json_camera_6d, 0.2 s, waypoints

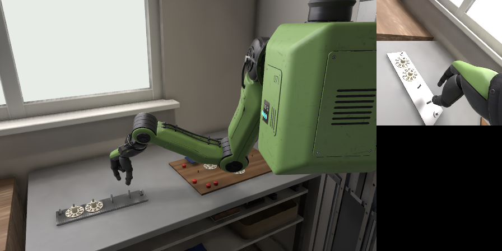R -210 172 883, 1 94 35, -79 -21 58, 16, tips 15 25 124, 15 69 125, 6 43 74, -10 40 66. Base. Camera 538, -1 -94 -34
{"arm": {"position": [-0.210, 0.172, 0.883], "rotation": [-0.619, 0.283, -0.733, -0.785, -0.207, 0.583], "gripper": 0.016, "thumb": [0.015, 0.025, 0.124], "index": [0.015, 0.069, 0.125], "middle": [0.006, 0.043, 0.074], "ring": [-0.010, 0.040, 0.066]}, "base": [0.000, 0.000, 0.000]}

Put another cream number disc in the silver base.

{"arm": {"position": [-0.181, 0.167, 0.900], "rotation": [-0.721, 0.251, -0.646, -0.693, -0.235, 0.682], "gripper": 0.016, "thumb": [0.015, 0.025, 0.124], "index": [0.015, 0.068, 0.125], "middle": [0.006, 0.043, 0.074], "ring": [-0.010, 0.040, 0.065]}, "base": [0.000, 0.000, 0.000]}
